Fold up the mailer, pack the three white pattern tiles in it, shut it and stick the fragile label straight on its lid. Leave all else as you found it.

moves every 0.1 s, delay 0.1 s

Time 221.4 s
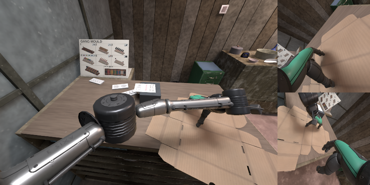C539 R626570301500600500436500577061t515508624i524584625m507585625r490540566l478539559e625535205 L564600330482598506487504401096t518514622i524402627m506394625r490460566l478461559e484552290 E506532

Lt496494501
hold
Lt495494500
hold
Lt495495501i500504501
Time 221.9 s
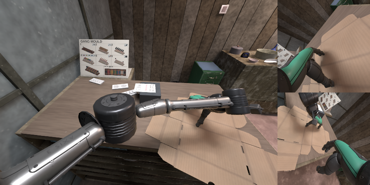C539 R626570301500600500436500577061t515508624i524584625m507585625r490540566l478539559e625535205 L564600330482598506487504401096t517513622i523401626m506394625r490460566l478461559e485552290 E506532

hold
hold
Lt496494501
Li501503501
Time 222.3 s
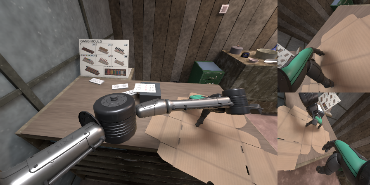C539 R626570301500600500436500577061t515508624i524584625m507585625r490540566l478539559e625535205 L564600330482598506487504401096t516513622i523401626m506394625r490460566l478461559e485552290 E506532

Li501503500
Li501502500
Lt495495500
Li501505501
Li501506502
